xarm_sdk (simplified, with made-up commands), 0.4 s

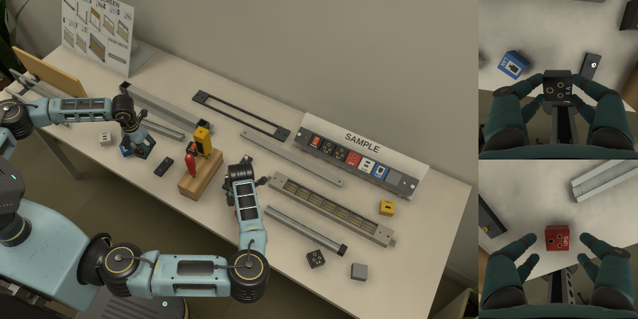R 431 -381 780, 0 -1 -100, -59 -81 0, 62, tips 19 -39 131, 19 39 131, -19 39 131, -19 -39 131. L 517 38 810, 0 0 -100, -3 -100 0, 37, tips 19 25 130, 19 -27 131, -19 -27 131, -19 26 131. Base. Camera -58 -587 1902, 50 21 -84, 35 -94 -3
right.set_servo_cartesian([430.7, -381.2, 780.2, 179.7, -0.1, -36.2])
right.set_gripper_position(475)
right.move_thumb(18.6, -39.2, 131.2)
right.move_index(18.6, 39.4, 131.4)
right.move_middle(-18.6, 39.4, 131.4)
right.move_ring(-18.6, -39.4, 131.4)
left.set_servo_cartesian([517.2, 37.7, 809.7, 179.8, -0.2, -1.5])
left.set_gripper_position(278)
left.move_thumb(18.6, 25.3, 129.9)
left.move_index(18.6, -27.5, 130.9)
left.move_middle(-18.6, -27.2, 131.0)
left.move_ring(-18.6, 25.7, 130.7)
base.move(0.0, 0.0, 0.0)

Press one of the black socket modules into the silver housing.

right.set_servo_cartesian([430.9, -381.2, 777.2, 179.7, -0.2, -36.2])
right.set_gripper_position(352)
right.move_thumb(18.6, -28.9, 130.1)
right.move_index(18.6, 25.0, 129.4)
right.move_middle(-18.6, 25.0, 129.4)
right.move_ring(-18.6, -25.0, 129.4)
left.set_servo_cartesian([517.2, 37.6, 809.8, 179.8, -0.1, -1.5])
left.set_gripper_position(167)
left.move_thumb(18.6, -8.6, 113.1)
left.move_index(18.6, 23.4, 96.9)
left.move_middle(-18.6, 23.8, 97.0)
left.move_ring(-18.6, -23.2, 98.1)
